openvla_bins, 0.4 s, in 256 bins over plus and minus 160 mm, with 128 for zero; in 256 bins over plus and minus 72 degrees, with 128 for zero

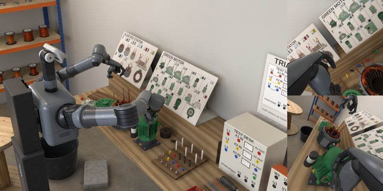R 30 154 2027, 0 88 47, -21 -46 86, 0, tips 17 35 108, 25 55 109, 6 44 66, -13 40 58. L -177 -119 2302, -1 88 48, -79 29 -54, 28, tips 17 -16 108, 27 -78 109, 6 -44 75, -13 -40 66. Base. Camera 1292, 0 -88 -48

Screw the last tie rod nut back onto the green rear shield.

129 129 126 127 175 153 0 128 129 127 128 127 128 128 129 127 128 129 127 128 128 128 128 128 128 76 128 128 128 128 128 128 128 128 128 128 128 128 128 128 128
